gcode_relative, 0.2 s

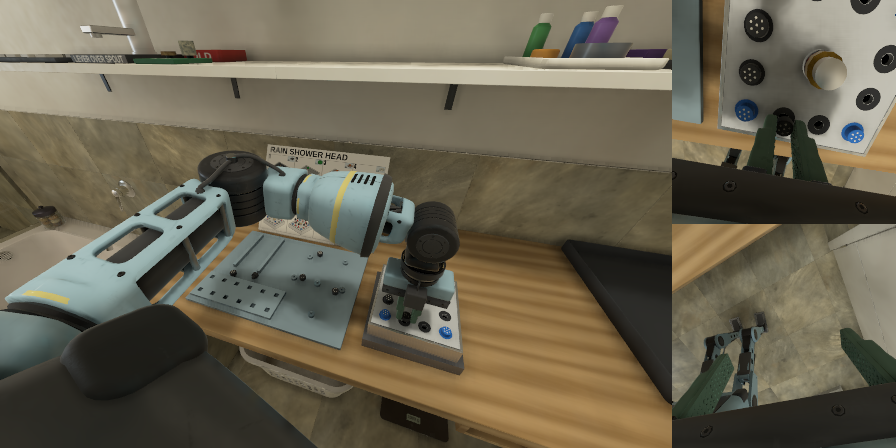R 315 -387 316, 0 0 -100, 0 -100 0, 110. L 471 72 97, 0 0 -100, 22 -98 0, 16. Base. Head 32 36. Camera 163 46 519, 69 43 -59, 53 -85 0

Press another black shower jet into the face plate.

T2 G91 G1 X0.0 Y0.2 Z-1.1 A0.0 B0.0 C0.0 S0.0
